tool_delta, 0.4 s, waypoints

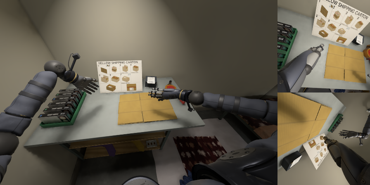R 173 411 501, -14 18 97, -94 30 -19, 28, tips 56 104 74, 26 141 101, 5 153 102, -18 145 97, -39 120 88. L -246 365 444, 79 61 -10, 37 -59 -72, 28, tips 55 -104 74, 26 -140 101, 5 -153 102, -18 -145 97, -39 -121 88. Base. Head -19 41. Camera 1397, 0 66 75, 100 0 0

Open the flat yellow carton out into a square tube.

R503502501478465456499t500501500i501502497m500500500r500499501l500502497 L497483515485522490499t500500500i501498497m500500500r500500500l499498497 B500500500
